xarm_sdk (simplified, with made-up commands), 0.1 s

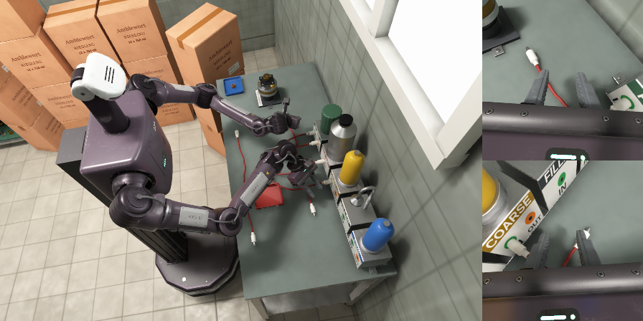R 647 -106 92, 43 -53 -73, -77 -63 0, 38. L 641 271 96, 42 64 -65, 83 -55 -2, 38. Base. Camera 429 -625 1198, -4 54 -84, 98 -13 -13
right.set_servo_cartesian([647.1, -105.8, 92.4, -180.0, -43.1, -50.7])
right.set_gripper_position(297)
left.set_servo_cartesian([641.3, 271.5, 96.1, -178.6, -49.8, 55.2])
left.set_gripper_position(297)
base.move(0.0, 0.0, 0.0)

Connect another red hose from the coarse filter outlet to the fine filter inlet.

right.set_servo_cartesian([643.0, -115.7, 85.9, -180.0, -43.2, -59.2])
left.set_servo_cartesian([636.9, 296.2, 89.9, -178.8, -50.4, 64.4])
